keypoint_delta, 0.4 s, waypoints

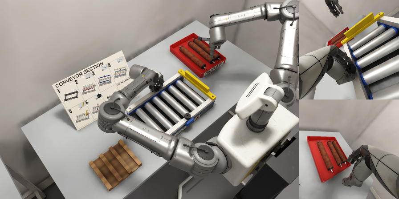R 329 1081 1101, 0 100 0, 35 0 94, 59, tips 12 13 134, 25 88 136, 7 88 136, -12 89 131. L 2 1191 927, -1 100 0, -72 0 -70, 27, tips 15 -28 134, 25 -74 135, 6 -70 134, -11 -68 131. Base. Camera 1303, -2 82 58, 100 3 0

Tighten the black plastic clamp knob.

R499500500499501496503501505t500500501i500500500m500500500r500500500 L502499500502501528498501470t500479494i498516496m501505499r500500500 B500500500
